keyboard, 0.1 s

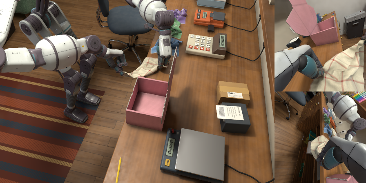R -84 950 979, 34 88 -32, 67 1 74, 0, tips 14 53 152, 29 59 154, 9 55 79. L 134 958 1044, -9 100 -2, -25 -1 97, 0, tips 22 -48 154, 25 -67 156, 9 -56 78. Base. Camera 1743, 0 75 66, 100 0 0

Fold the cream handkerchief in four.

R> d4 s1 l1 L> d5 s1
